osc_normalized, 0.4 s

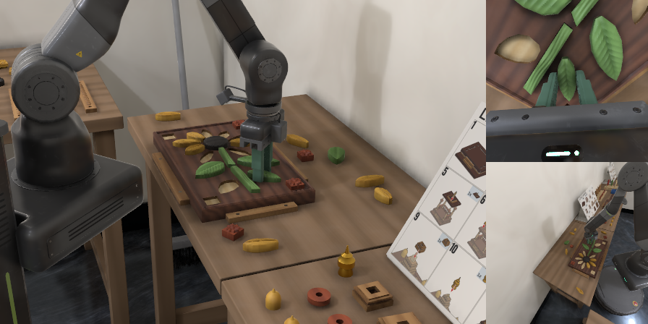R 299 -322 40, 0 0 -100, 100 8 0, 27. Camera -822 -928 679, 78 45 -44, 50 -86 0

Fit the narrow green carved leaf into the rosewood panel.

[0.000, 0.002, 0.007, 0.000, 0.000, 0.000, 0.24]
